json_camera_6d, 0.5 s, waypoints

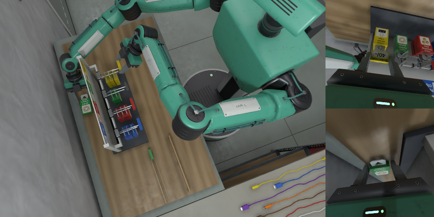R -396 -47 1187, 14 77 62, 97 -24 8, 59. L -184 -187 1016, -59 39 71, 34 91 -23, 48. Base. Camera 2051, 1 -24 -97
{"right": {"position": [-0.396, -0.047, 1.187], "rotation": [-0.209, -0.591, 0.779, 0.967, -0.242, 0.075], "gripper": 0.059}, "left": {"position": [-0.184, -0.187, 1.016], "rotation": [0.734, -0.108, 0.671, 0.340, 0.913, -0.225], "gripper": 0.048}, "base": [0.000, 0.000, 0.000]}

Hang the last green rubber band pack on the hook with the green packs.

{"right": {"position": [-0.396, -0.047, 1.186], "rotation": [-0.208, -0.590, 0.780, 0.967, -0.243, 0.075], "gripper": 0.048}, "left": {"position": [-0.185, -0.186, 1.016], "rotation": [0.735, -0.108, 0.670, 0.340, 0.913, -0.226], "gripper": 0.063}, "base": [0.000, 0.000, 0.000]}
